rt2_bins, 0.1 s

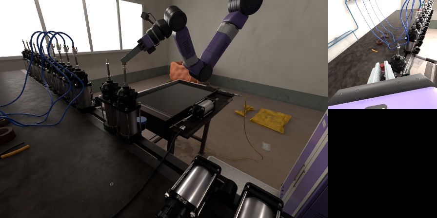R 589 536 415, 58 53 -62, 67 -74 0, 16. Camera 32 948 527, 56 -70 -45, -77 -64 4

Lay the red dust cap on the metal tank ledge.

0 128 128 135 128 128 128 227
